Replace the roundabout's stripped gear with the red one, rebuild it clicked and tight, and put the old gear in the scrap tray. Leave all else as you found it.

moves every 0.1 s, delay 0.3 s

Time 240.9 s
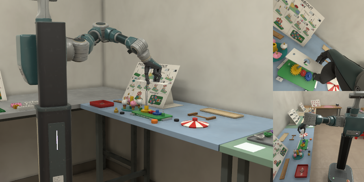C509 R525565710500600501579499561035t514520624i523569625m506570625r490543556l478542551e450493743

R500534499
R499535499
R499534499
R499529498
R499523498
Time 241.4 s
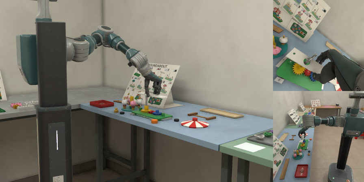C509 R525583710500600501580499560035t515520625i523569625m506570625r490543556l478542551e457499743

R499513499
hold
R500499499
hold
hold
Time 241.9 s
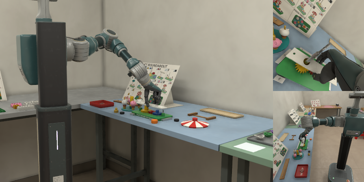C509 R525593710500600501580499560035t515520625i523569625m506570625r490543556l478542551e461503742

hold
R500502499
R500504499501499501500
R500505499
R500505498500500500500
R500505498
R499505499
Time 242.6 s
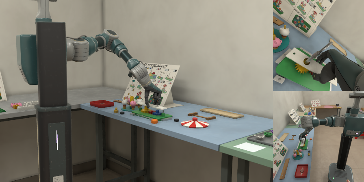C509 R525595710499600502579500561035t515520625i523569625m506570625r490543556l478542551e462503742

hold
Rt501519496i500490498
hold
hold
R500500499500499500500
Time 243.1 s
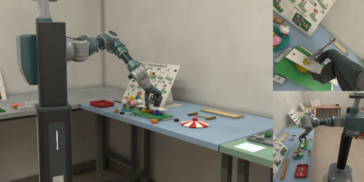C509 R526597710500600501579500561035t515520625i524569626m506570625r490543556l478542551e463504742

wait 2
R499499498
R499499498500501500500
hold
R498500500
hold
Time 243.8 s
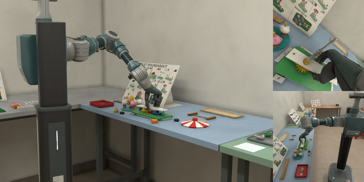C509 R526597710500600501579500561035t515520625i525569626m506570625r490543556l478542551e463504742

hold
R500499499
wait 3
R499502499
R499505499
R499507499
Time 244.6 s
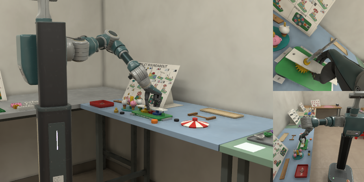C509 R526597710500600501580500561035t515520624i525569626m506570625r490543556l478542551e463504742

R499506499
hold
hold
R499500499
hold
